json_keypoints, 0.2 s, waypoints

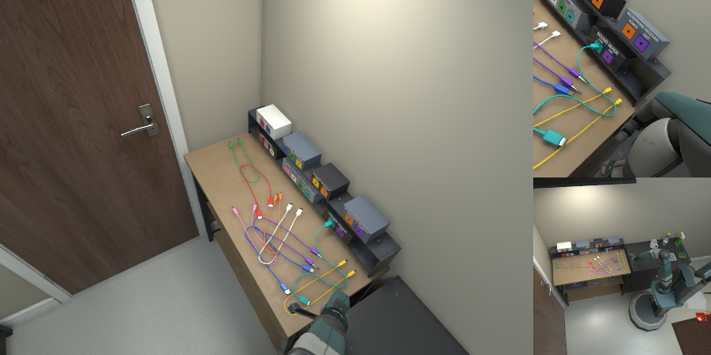R 274 -438 103, 9 3 -100, 29 -96 0, 17, tips 15 25 125, 15 69 126, 6 44 74. Base. Camera 150 -144 977, 56 -33 -76, -48 -87 3
{"arm": {"points": [263.7, -441.3, 223.0, 268.7, -420.6, 103.5, 279.3, -455.8, 103.5], "thumb": [14.8, 24.5, 124.6], "index": [15.3, 68.8, 125.6], "middle": [6.5, 43.7, 74.0]}, "base": [0.0, 0.0, 0.000]}

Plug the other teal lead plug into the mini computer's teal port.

{"arm": {"points": [281.1, -438.1, 235.5, 284.0, -417.5, 115.9, 296.5, -452.3, 115.9], "thumb": [14.7, 24.7, 124.7], "index": [14.6, 69.3, 125.2]}}
